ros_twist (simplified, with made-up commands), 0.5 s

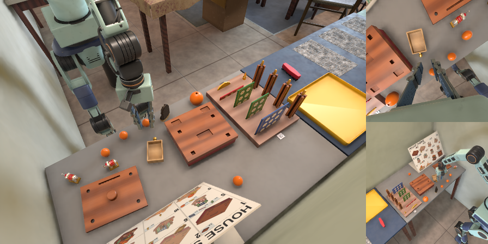R 571 29 66, 6 -4 -100, -41 -91 1, 29. Base. Camera 992 -59 629, -51 29 -81, 54 84 -4

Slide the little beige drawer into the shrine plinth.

twist: {linear: {x: 0.033, y: 0.021, z: -0.054}, angular: {x: 0.00, y: -0.01, z: -0.05}}
gripper: {position: 0.029}
cmd_vel: {linear: {x: 0.000, y: 0.000}, angular: {z: 0.000}}
